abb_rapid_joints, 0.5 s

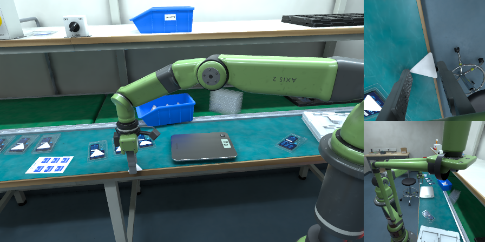R joints -19 85 32 -21 74 131, 555 185 1, 0 0 -100, -73 68 0, 44. Camera 23 581 490, 57 -69 -45, -78 -63 -2
MoveAbsJ [-18.5,84.5,32.3,-21.0,74.2,130.8], vmax, fine, tool0;
g_MoveTo 43.7;

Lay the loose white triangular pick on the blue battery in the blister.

MoveAbsJ [-19.1,81.9,39.0,-21.5,68.1,134.7], vmax, fine, tool0;
g_MoveTo 44.5;
